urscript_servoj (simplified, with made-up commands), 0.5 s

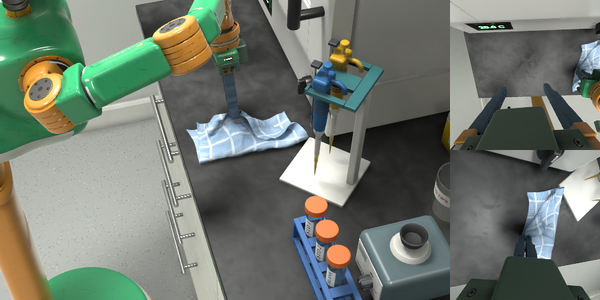R joints 114 12 -116 86 107 -86 71, 390 -102 933, 5 -27 -96, -9 -96 27, 2. L joints 129 17 -112 65 -53 98 -137, 403 105 1065, 0 0 -100, 0 -100 0, 80. Torso joints 768. Camera 78 -1069 1927, 20 65 -74, 95 -31 -2
right: servoj([1.9845, 0.2042, -2.0283, 1.4960, 1.8592, -1.4976, 1.2374])
right: rq_move(248)
left: servoj([2.2453, 0.3023, -1.9585, 1.1376, -0.9302, 1.7095, -2.3886])
left: rq_move(0)
set_torso([0.768])

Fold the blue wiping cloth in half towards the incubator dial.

right: servoj([1.9845, 0.2104, -2.0299, 1.5013, 1.8567, -1.4968, 1.2366])
right: rq_move(255)
